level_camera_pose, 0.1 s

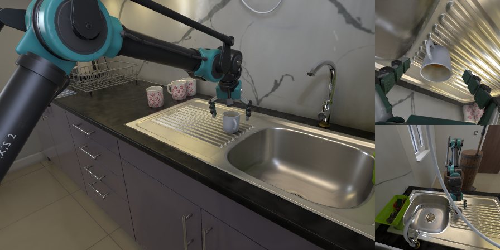R 151 372 890, 12 92 36, -95 0 33, 116. Camera 441, -2 41 91, 100 5 0
R538593473512592536405500533116

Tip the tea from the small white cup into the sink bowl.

R538598474
